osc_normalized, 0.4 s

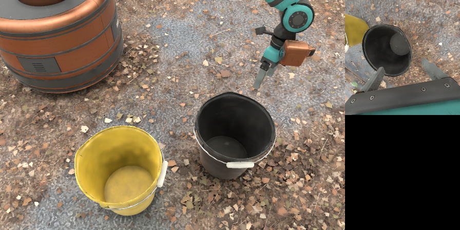R 976 279 387, 3 -28 -96, -9 96 -28, 99. Camera 1209 -370 1067, -41 39 -82, 69 72 0

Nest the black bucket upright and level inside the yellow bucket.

[-0.019, 0.034, -0.386, 0.000, 0.000, 0.001, -1.00]
